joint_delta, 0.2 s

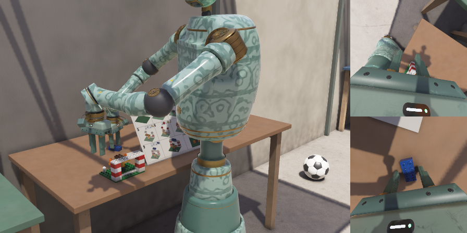R joints 40 54 -77 75 84 -64 -102, 383 -406 32, -1 1 -100, 59 81 0, 51. L joints 60 20 -71 79 95 -111 -48, 487 107 201, 0 1 -100, 67 -74 -1, 34. Torso joints 457. Base. Camera 523 1390 692, -24 -93 -28, -97 25 -1

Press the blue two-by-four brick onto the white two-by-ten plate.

R493485500477495513488500 B500500500
